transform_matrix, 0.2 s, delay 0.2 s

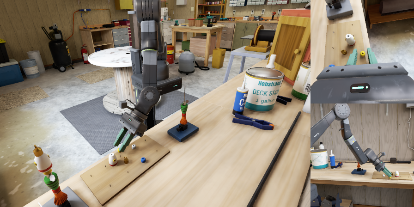R 510 -509 39, 7 -71 -70, -99 -10 0, 31. Camera 1022 -670 495, -74 48 -48, 56 82 -4
matrix: 0.073 -0.995 0.073 0.510 -0.692 -0.103 -0.714 -0.509 0.718 0.001 -0.696 0.039; gripper: 0.031

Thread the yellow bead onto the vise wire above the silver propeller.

matrix: 0.073 -0.995 0.074 0.510 -0.692 -0.104 -0.714 -0.508 0.718 0.001 -0.696 0.032
